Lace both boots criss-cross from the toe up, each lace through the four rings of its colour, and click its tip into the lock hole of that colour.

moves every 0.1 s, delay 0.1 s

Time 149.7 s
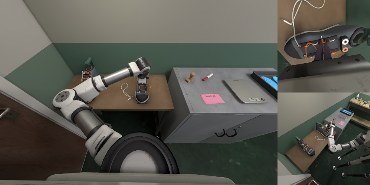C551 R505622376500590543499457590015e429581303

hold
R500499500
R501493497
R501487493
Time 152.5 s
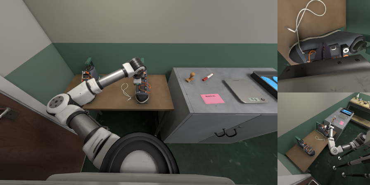C551 R496622376500590543499457590005e424582297

R470498498496500500500
R460502499492499500500
R451510498487499500500
R447518498485499500500
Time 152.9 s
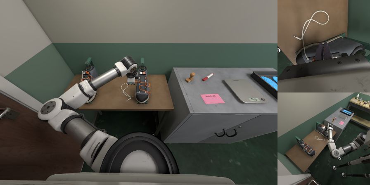C551 R483623376500593536498464593005e420582290

R447525498487499500500
R450530498488499501500
R453533499488499501500
R460534499487499500500
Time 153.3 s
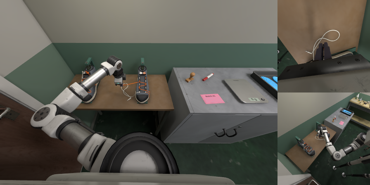C551 R462633375500599517497483599005e418584286

R469535499486499500500
R480532499489499501500
R488525500495500501500
R493517499
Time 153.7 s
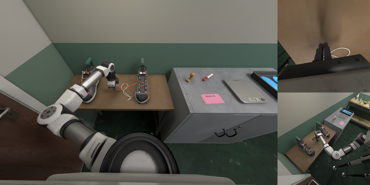C551 R450647374500600500496500600005e420588289

R497508499
R499502500500500500510
R500500501
hold
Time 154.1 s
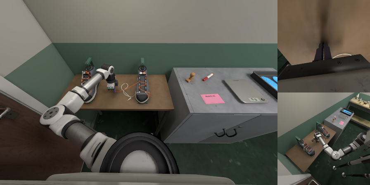C551 R449650374500600500497500600005e420589289

hold
hold
hold
R506500500
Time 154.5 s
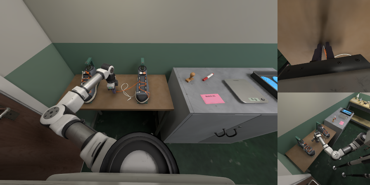C551 R449650374500600500497500600015e420589289

R517499500
R522500501
R516501501
R507502500
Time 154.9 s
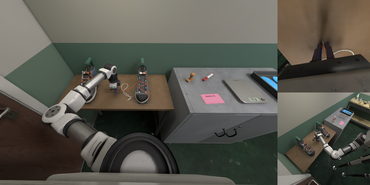C551 R456650375500600500497500600015e421589291

hold
hold
R501501500
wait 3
R503501500
R505501500500500500485
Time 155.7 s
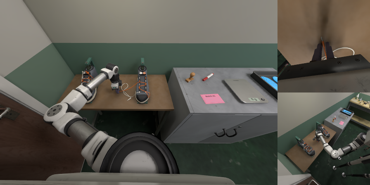C551 R456650375500600500497500600015e422589291

hold
hold
hold
hold
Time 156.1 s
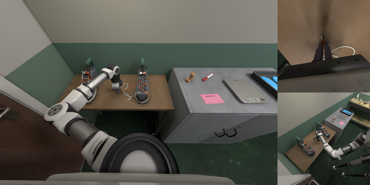C551 R457650374500600500497500600005e422589292

hold
R500498501501501500500
R503487501502511499500
R507475501503522498500
R510467500504534498500e497488498
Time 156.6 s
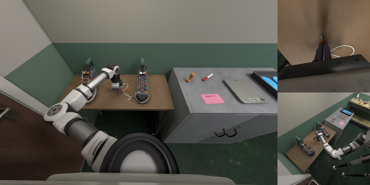C551 R459645375502600502512498599005e421587291

R510465500504541498500e497489497
R512466500504544499500
R515467500504545500500
R519470499503546502500
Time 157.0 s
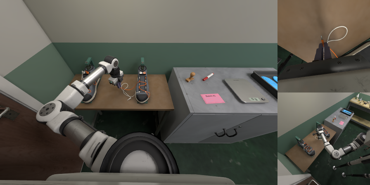C551 R463632375505600506560492580005e420581291

R523472499502545504500
R526474499502545506500
R529476498502545507500
R530479498502544508500e512487518
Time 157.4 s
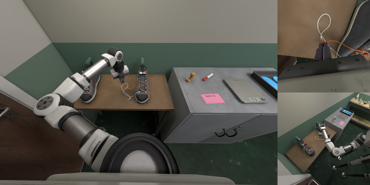C551 R473621374503600506596495526005e423573296

R531483499501543510500
R530488501501542512500
R527491502502541514500
R525495503503540515500
